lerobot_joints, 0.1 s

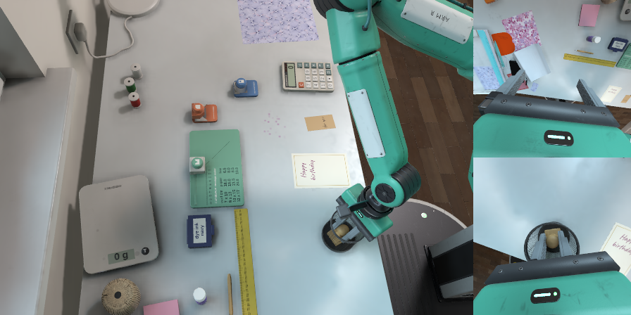R joints 110 17 -124 134 -118 56 -85, 402 -24 796, 28 16 -95, 50 -87 0, 24. L joints 116 42 -101 85 108 -98 42, 638 273 1059, 0 0 -100, 0 -100 0, 110. Torso joints 517. Camera 687 216 1694, -5 -44 -90, -100 6 3
{"right_j1.pos": 110.3, "right_j2.pos": 16.9, "right_j3.pos": -124.4, "right_j4.pos": 133.6, "right_j5.pos": -117.6, "right_j6.pos": 56.1, "right_j7.pos": -85.0, "right_grip.pos": 22, "left_j1.pos": 116.1, "left_j2.pos": 42.1, "left_j3.pos": -101.0, "left_j4.pos": 84.9, "left_j5.pos": 108.5, "left_j6.pos": -98.3, "left_j7.pos": 42.3, "left_grip.pos": 100, "t1.pos": 516.8}

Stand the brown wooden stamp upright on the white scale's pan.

{"right_j1.pos": 111.6, "right_j2.pos": 17.3, "right_j3.pos": -123.7, "right_j4.pos": 134.1, "right_j5.pos": -115.7, "right_j6.pos": 56.1, "right_j7.pos": -85.8, "right_grip.pos": 13, "left_j1.pos": 116.1, "left_j2.pos": 42.2, "left_j3.pos": -101.0, "left_j4.pos": 84.9, "left_j5.pos": 108.5, "left_j6.pos": -98.3, "left_j7.pos": 42.3, "left_grip.pos": 100, "t1.pos": 516.9}
